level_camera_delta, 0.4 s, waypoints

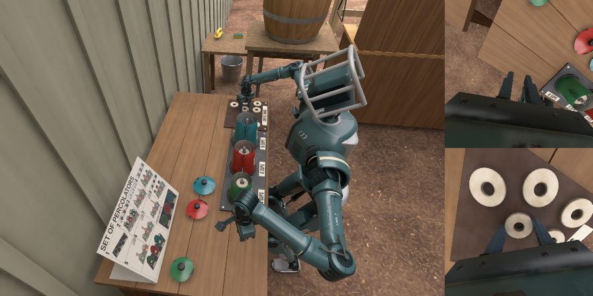R 152 1089 1417, 0 100 1, 84 0 54, 55. L 69 881 426, -1 100 0, -25 0 97, 24. Base. Camera 1103, 0 72 69, 100 0 0

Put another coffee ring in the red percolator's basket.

R464399403499496500496 L500500500500500500501 B500500500
